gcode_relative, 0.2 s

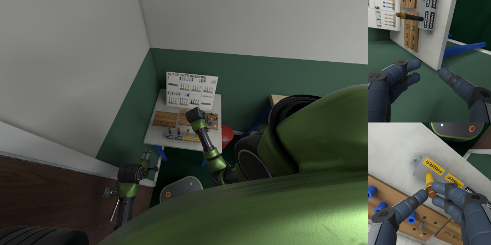R 415 -269 150, -2 7 -100, -18 98 7, 4, tips 0 -11 145, 12 12 146, -12 10 147. L 350 92 194, 67 -33 -66, -60 29 -75, 26, tips 0 22 145, 12 -21 147, -12 -21 147. Base. Head -22 60. Camera 93 -26 924, 46 -19 -86, -38 -92 0

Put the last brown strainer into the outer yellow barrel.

T1 G91 G1 X0.1 Y0.1 Z6.3 A0.0 B0.0 C-0.4 S25.6
T1 M100 (thumb) 0.0 -5.8 0.1
T1 M100 (index) 0.0 4.6 0.0
T1 M100 (middle) 0.0 5.0 0.2
T2 G91 G1 X0.0 Y0.0 Z0.0 A0.0 B0.0 C0.0 S26.0
